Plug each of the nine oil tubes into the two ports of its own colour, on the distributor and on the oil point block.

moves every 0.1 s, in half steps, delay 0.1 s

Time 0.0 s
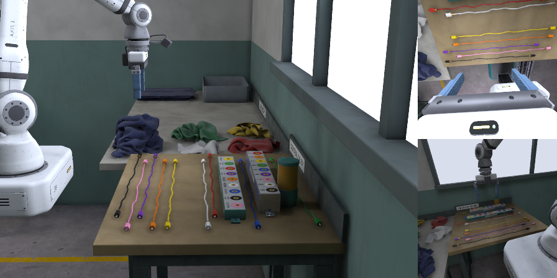C517 R448577628500600501502501400110e381477580

hold
R507502493498496500500
R518506480496490500500
R536518462490480501500
R555534441486468500500
R570548429484460502500
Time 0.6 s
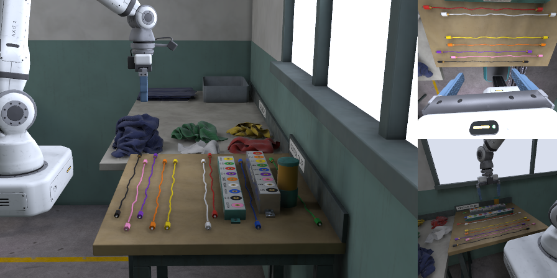C517 R454580622500600495513495401110e384477581

R577552420481454504500
R581556416481452506500
R582558414481450508500
R582556412483450510500
R582556412485450510460
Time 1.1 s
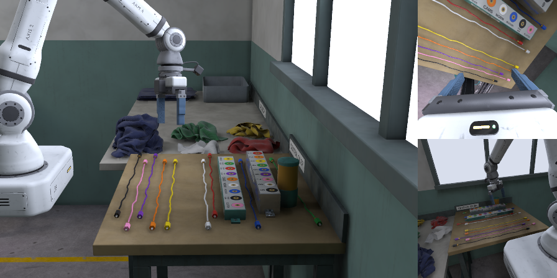C517 R475595600499598479555483418110e403482586

R584556414487452511460
R584556414487454511460
R586556415487454511460
R585558417487454511460
R583558418487454513460
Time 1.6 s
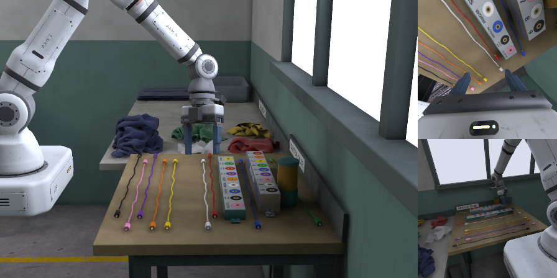C517 R498610576500595468586484452075e426493584

R585560419489452513462
R585560421489450513500
R583560420487450513500
R578556428487452511500
R572552433489454511500
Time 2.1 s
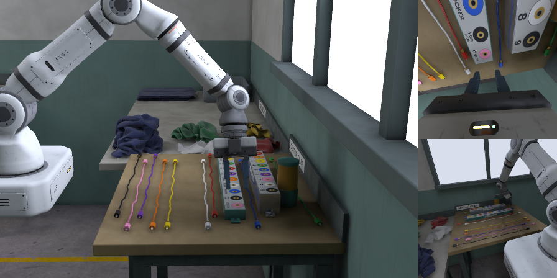C517 R520627555504591458600493496032e447510577

R558542448491464509500
R540534466493476505500
R522520482494486501500
hold
hold
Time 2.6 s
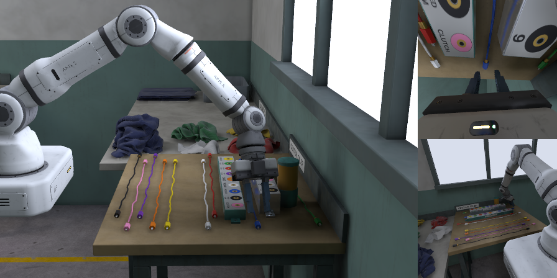C517 R532636544509588454598501521032e456523572

hold
R500504500
R496520496502498500500
R495534493
R496540496500498498500
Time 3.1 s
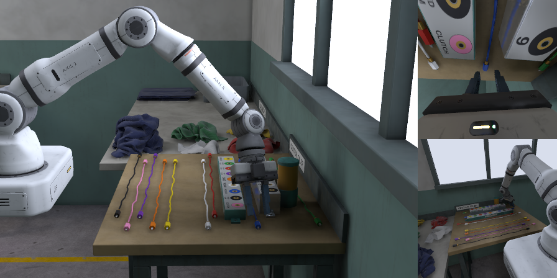C517 R531639544510589455598500522032e457524572

R498536498
R498526500500500500500
R500516500
R500514500
hold
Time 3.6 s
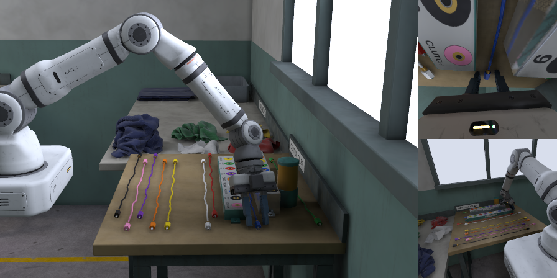C517 R531645543511588454597500523032e459528571

hold
R500508500
R500504500502500500467
R500502500
hold
hold
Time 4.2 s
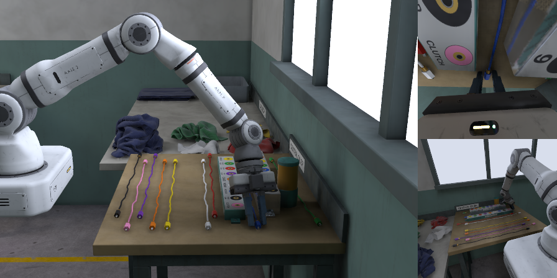C517 R531645543511589455597500522017e459528571

hold
hold
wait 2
R497482506506504503500
R493460513513508505500
R483450526529516509500
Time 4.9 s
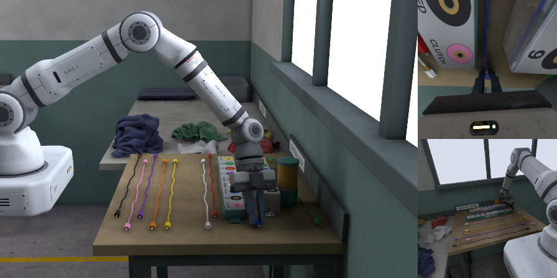C517 R531642544509590457598500521013e459527571

R476450540543520513500
R476452558555518514500
R478448574565514511500
R478444588570510507500
R479442598572506502500
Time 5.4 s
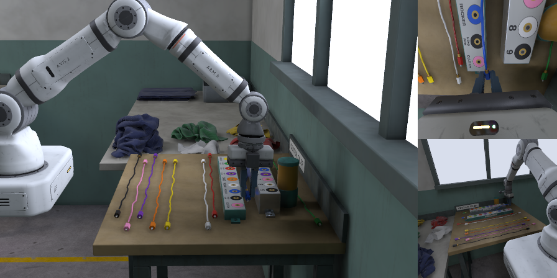C517 R525629559495600502600504507013e453518566

R481450599573504498500
R482462591573504498500
R484488573573510498500
R488512555571516498500
R490534533565522497500
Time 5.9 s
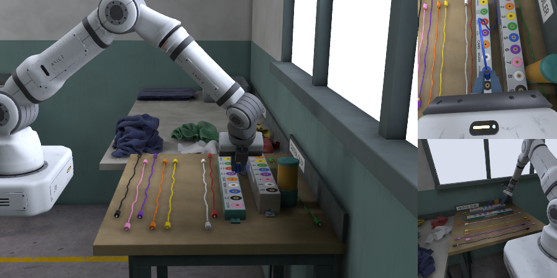C517 R520620582499578563600500501013e449515559

R492548517557524498500
R495548510540520498500
R497540508522514498500
R497520506510508499500
R498506502
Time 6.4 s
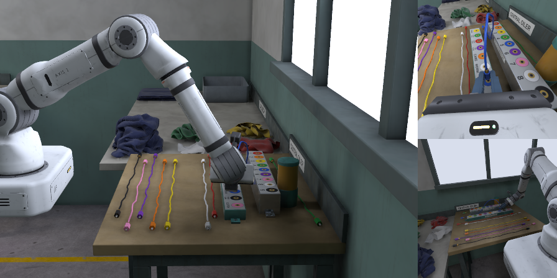C517 R519631586514549586599500484013e456528550

hold
hold
R502504504
R501506508
R501506506
R500506502
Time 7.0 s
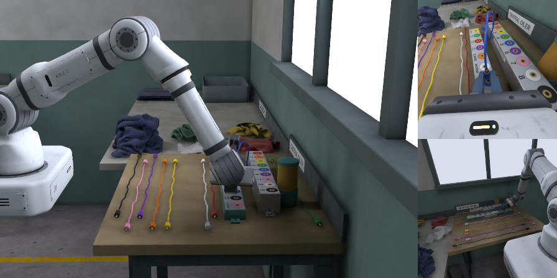C517 R519632587514548586599500484013e457529551

R500506500
R500510500
R500518500498500500500
R500528500496500500500
R500538502494500501500
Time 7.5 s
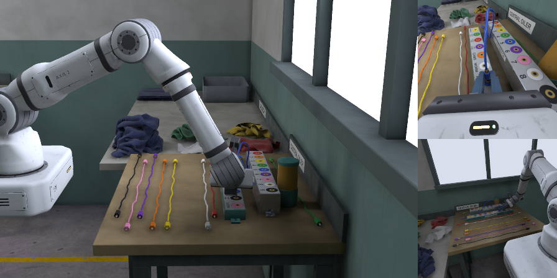C517 R519633587515548586599500484013e458531550

R500544502490500503500
R500540502
R500534502
R500518502496500504500
R500502504500500502500
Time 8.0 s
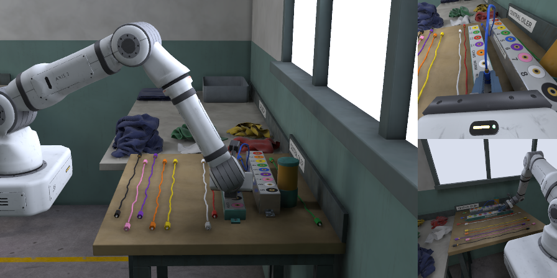C517 R519635587515548587599499484013e459533550

R500498504
hold
hold
R500498500
hold
hold
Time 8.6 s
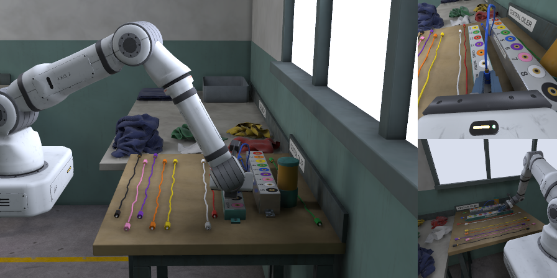C517 R519635587514548586599500484013e458532550

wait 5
R500500500500500500510
R500500500500500500509
hold
hold
R498496496
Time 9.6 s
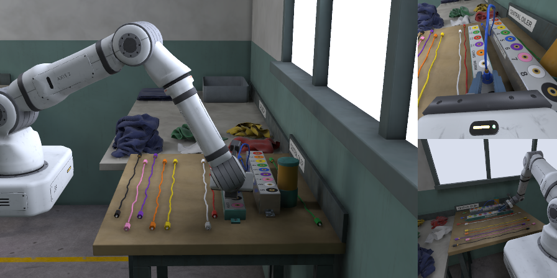C517 R520635587514548586599500484022e459532550

R494488479500502502500
R489478469501504508500
R486472476499510524500
R485472494498518540500
R483474510494524552500
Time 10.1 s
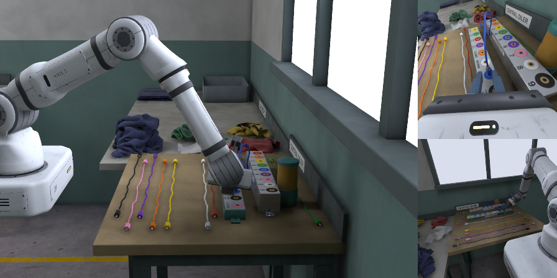C517 R517630582513550586597512478022e456529548

R482474516494528558500
R482474522494530560500
R481476526492532557500
R483478528492534557500
R487480531490536557500
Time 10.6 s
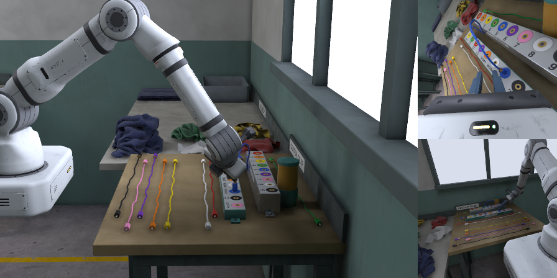C517 R512624588507561579568556452022e451518554

R488484535488538555500
R489486543488538553500
R493488548488538551500
R498490552486540551500
R502496561485540549500
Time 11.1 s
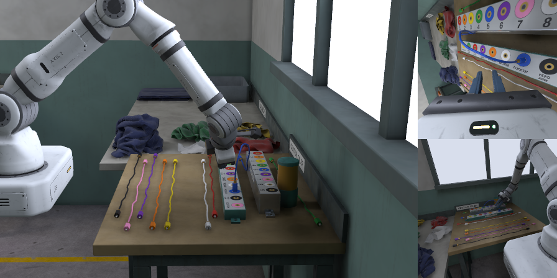C517 R510620599500570571512570430022e447511563

R505498567485540545510
R510502572483540542500
R512506578484542540500
R515510584484544537500
R519512587484544535500
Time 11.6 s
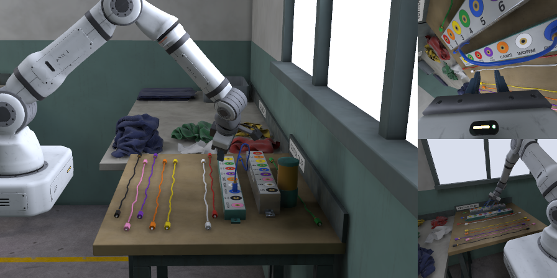C517 R512621619494579561458553427032e447511577

R521514589484544533500
R522516591485548529500
R522518593487550527500
R524518593489550525500
R526522595489552523500
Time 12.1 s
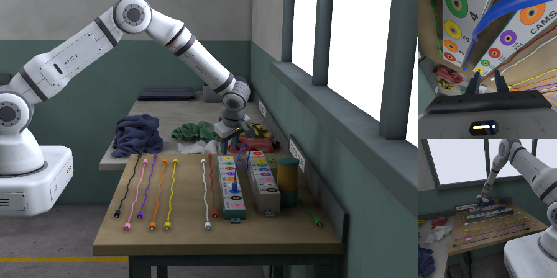C517 R518625644495586551418526449032e450517593

R528522600492554521500
R527522601494554519500
R528524598496554516500
R526524593500552514500
R525520583503548512500
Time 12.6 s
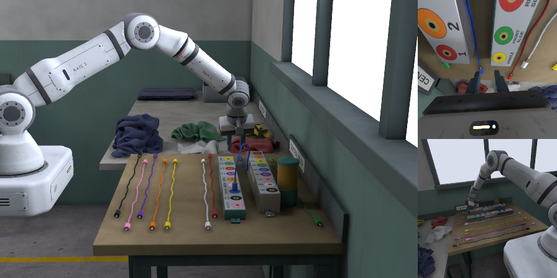C517 R525631671502589546400506494032e452529609

R518518558501534508500
R510514535502522504500
R504508515
hold
R500500500
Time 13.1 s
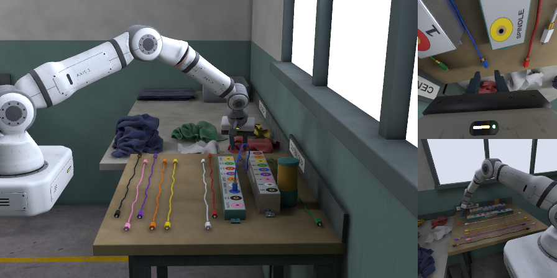C517 R528635682508588546401500517032e453538617

hold
R502502500
R506514499500492500500
R508528497502486500500
R506536499502490502500
R502534500
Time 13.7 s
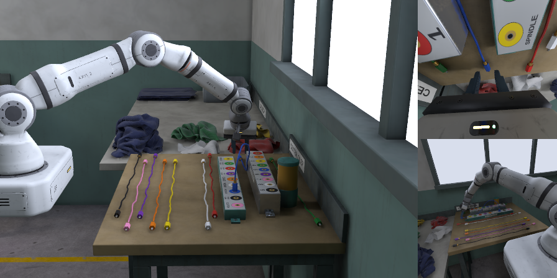C517 R530638682505588547401500511032e455542617

R500524500
R498516498500500498500
R500508498
R500502500
hold
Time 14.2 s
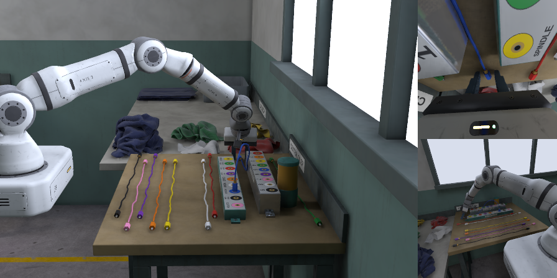C517 R530644682505588548400500510032e456546617

R500502500500500500468
hold
hold
hold
hold
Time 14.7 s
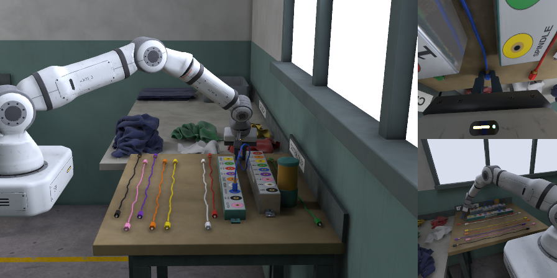C517 R530644682504588548400500510013e456546617

hold
hold
hold
R500484496494496499500
R501466488488492497500
R503452474477486491500
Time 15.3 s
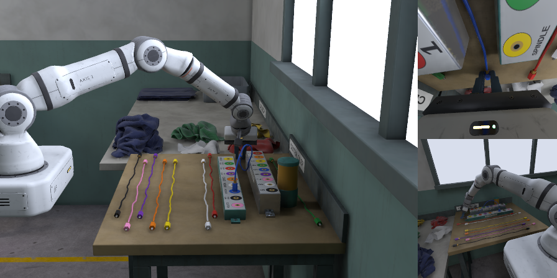C517 R530642681504589545400500508013e456546617

R504450458465478486500
R508448447456474483500
R511448437448474480500
R512448427442478480500
R513450419440482479500
